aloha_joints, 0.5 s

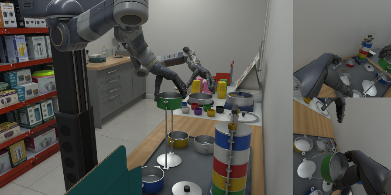R joints 12 104 -111 123 48 -75 81, 379 -14 303, 19 -28 -94, 81 59 -1, 96, tips 15 -4 125, 21 111 121, 4 105 126, -12 103 122, -28 101 104. L joints 89 45 -77 95 95 -70 -7, 445 251 287, -9 -70 -71, -97 21 -9, 96, tips 15 12 123, 21 -106 124, 4 -106 125, -13 -107 122, -28 -104 102. Torso joints 782. Base. Camera 660 -882 575, -38 88 -29, 92 39 -2
[1.559, 0.779, -1.347, 1.656, 1.663, -1.228, -0.117, 1.00, 0.015, 0.012, 0.123, 0.021, -0.106, 0.124, 0.004, -0.106, 0.125, -0.013, -0.107, 0.122, -0.028, -0.104, 0.102, 0.202, 1.820, -1.943, 2.154, 0.845, -1.317, 1.420, 1.00, 0.015, -0.004, 0.125, 0.021, 0.111, 0.121, 0.004, 0.105, 0.126, -0.012, 0.103, 0.122, -0.028, 0.101, 0.104, 0.782, 0.000, 0.000, 0.000]

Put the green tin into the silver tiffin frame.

[1.559, 0.779, -1.348, 1.656, 1.662, -1.229, -0.117, 1.00, 0.015, 0.012, 0.123, 0.021, -0.106, 0.124, 0.004, -0.106, 0.125, -0.013, -0.107, 0.122, -0.028, -0.104, 0.102, 0.217, 1.781, -1.982, 2.146, 0.782, -1.272, 1.400, 0.85, 0.014, 0.023, 0.127, 0.020, 0.093, 0.126, 0.004, 0.096, 0.127, -0.012, 0.103, 0.122, -0.028, 0.102, 0.104, 0.782, 0.000, 0.000, 0.000]
